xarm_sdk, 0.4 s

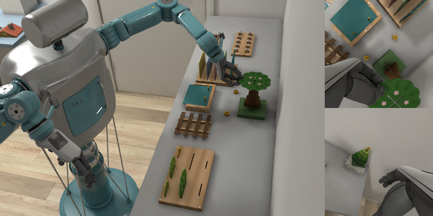R 496 -334 391, 0 0 -100, 100 0 0, 96, tips 15 -12 123, 21 106 124, 4 106 125. L 581 484 208, 86 35 -37, 34 13 93, 0, tips 17 -52 119, 22 -62 127, 4 -63 125. Base. Camera 1097 -653 1133, -49 57 -66, 80 59 -8
right.set_servo_cartesian([496.2, -334.2, 391.1, -180.0, -0.1, 90.0])
right.set_gripper_position(850)
right.move_thumb(15.0, -12.0, 123.1)
right.move_index(21.2, 105.6, 124.2)
right.move_middle(4.1, 106.3, 125.3)
left.set_servo_cartesian([580.6, 483.8, 208.2, 111.6, -0.4, 111.8])
left.set_gripper_position(0)
left.move_thumb(17.5, -51.8, 119.1)
left.move_index(21.7, -62.2, 127.4)
left.move_middle(3.9, -63.4, 125.0)
base.move(0.0, 0.0, 0.0)

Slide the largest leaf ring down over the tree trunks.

right.set_servo_cartesian([496.2, -334.4, 391.1, -180.0, -0.1, 90.0])
left.set_servo_cartesian([568.3, 516.0, 201.7, 111.0, -0.6, 112.3])
left.move_thumb(17.7, -58.5, 115.9)
left.move_index(21.3, -55.5, 125.6)
left.move_middle(4.0, -60.4, 123.8)
base.move(0.1, 0.1, 0.0)
